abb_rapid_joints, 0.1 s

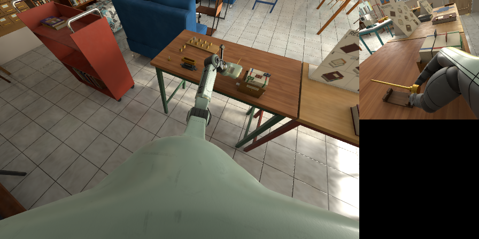R joints 16 45 64 -49 -75 119, 810 -379 67, 67 -38 -64, -49 -87 0, 10, tips 19 34 148, 21 72 150, 8 54 76, -13 51 68. Torso joints 468. Base. Camera 96 0 631, 49 0 -87, 0 -100 0
MoveAbsJ [16.0,45.4,63.7,-49.0,-74.6,119.0], vmax, fine, tool0;
g_MoveTo 10.0;
Set_thumb [19.4,33.6,148.4];
Set_index [21.2,71.7,150.1];
Set_middle [8.2,53.6,76.4];
Set_ring [-13.3,50.5,68.0];
Set_torso [468.2];
Set_base [0.0,0.0,0.0];

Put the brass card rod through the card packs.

MoveAbsJ [15.7,42.9,71.8,-48.2,-78.5,115.0], vmax, fine, tool0;
g_MoveTo 0.0;
Set_thumb [21.6,50.1,143.8];
Set_index [24.1,54.6,144.2];
Set_middle [8.2,53.5,76.3];
Set_ring [-14.3,51.5,67.1];
Set_base [-0.3,0.0,0.0];
